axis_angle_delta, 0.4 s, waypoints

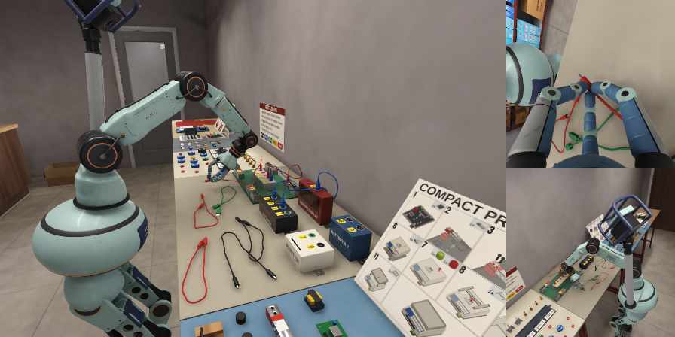R 353 234 59, -68 9 -73, 72 -10 -69, 6, tips 0 -14 147, 9 4 146, -8 3 145. Base. Camera 236 -915 499, 25 91 -33, 96 -27 -1

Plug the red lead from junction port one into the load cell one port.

position: 1.3 2.3 6.1; rotation: 0.10 -0.94 0.34 8.5; gripper: 0.0; thumb: 0.0 0.1 0.0; index: -0.8 -0.2 -0.4; middle: 0.8 -0.1 -0.3
base: 0.0 0.0 0.0
